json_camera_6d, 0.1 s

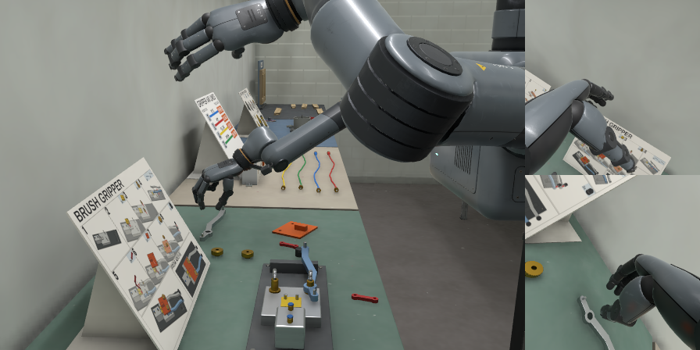R -141 79 1405, -26 90 36, -93 -14 -33, 29, tips 17 24 124, 26 70 125, 6 69 125, -13 40 66. L -89 -195 831, -48 37 79, 80 -18 57, 96, tips 17 13 122, 29 -106 123, 6 -107 125, -18 -107 121. Base. Camera 505, 0 -97 -23
{"right": {"position": [-0.141, 0.079, 1.405], "rotation": [0.248, 0.422, -0.872, -0.932, -0.141, -0.334], "gripper": 0.029, "thumb": [0.017, 0.024, 0.124], "index": [0.026, 0.070, 0.125], "middle": [0.006, 0.069, 0.125], "ring": [-0.013, 0.040, 0.066]}, "left": {"position": [-0.089, -0.195, 0.831], "rotation": [-0.358, -0.909, 0.212, 0.800, -0.182, 0.571], "gripper": 0.096, "thumb": [0.017, 0.013, 0.122], "index": [0.029, -0.106, 0.123], "middle": [0.006, -0.107, 0.125], "ring": [-0.018, -0.107, 0.121]}, "base": [0.000, 0.000, 0.000]}

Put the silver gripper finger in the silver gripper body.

{"right": {"position": [-0.144, 0.072, 1.432], "rotation": [0.110, 0.374, -0.921, -0.970, -0.162, -0.181], "gripper": 0.029, "thumb": [0.017, 0.024, 0.124], "index": [0.025, 0.070, 0.125], "middle": [0.006, 0.070, 0.125], "ring": [-0.013, 0.040, 0.066]}, "left": {"position": [-0.090, -0.195, 0.831], "rotation": [-0.358, -0.910, 0.211, 0.800, -0.182, 0.572], "gripper": 0.096, "thumb": [0.017, 0.013, 0.122], "index": [0.029, -0.106, 0.124], "middle": [0.006, -0.107, 0.125], "ring": [-0.018, -0.107, 0.121]}, "base": [0.000, 0.000, 0.000]}
